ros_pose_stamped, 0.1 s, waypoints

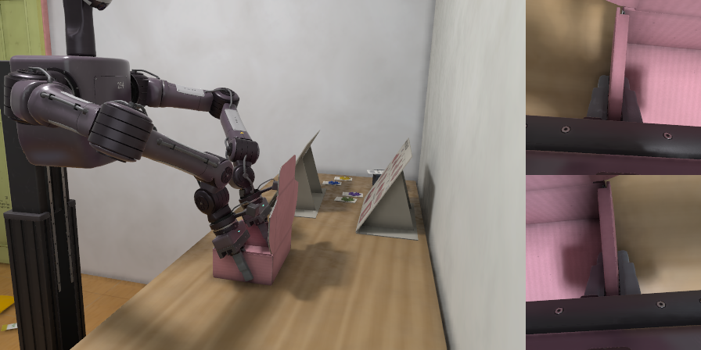R 518 -91 22, 46 -3 -89, -7 -100 0, 10. L 533 134 22, 45 -3 -89, -6 -100 0, 10. Base. Camera 737 -1063 503, -19 96 -23, 98 19 2
right_pose: {position: {x: 0.5183, y: -0.0910, z: 0.0223}, orientation: {x: 0.971, y: -0.032, z: 0.236, w: 0.008}}
right_gripper: {position: 0.0098}
left_pose: {position: {x: 0.5333, y: 0.1336, z: 0.0222}, orientation: {x: 0.972, y: -0.030, z: 0.234, w: 0.009}}
left_gripper: {position: 0.0095}
base: {forward: 0.0000, left: 0.0000, turn_left: 0.000}

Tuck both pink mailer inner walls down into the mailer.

right_pose: {position: {x: 0.5190, y: -0.0912, z: 0.0056}, orientation: {x: 0.970, y: -0.034, z: 0.241, w: 0.004}}
right_gripper: {position: 0.0083}
left_pose: {position: {x: 0.5337, y: 0.1349, z: 0.0167}, orientation: {x: 0.970, y: -0.026, z: 0.240, w: 0.014}}
left_gripper: {position: 0.0083}
base: {forward: 0.0001, left: -0.0001, turn_left: -0.001}
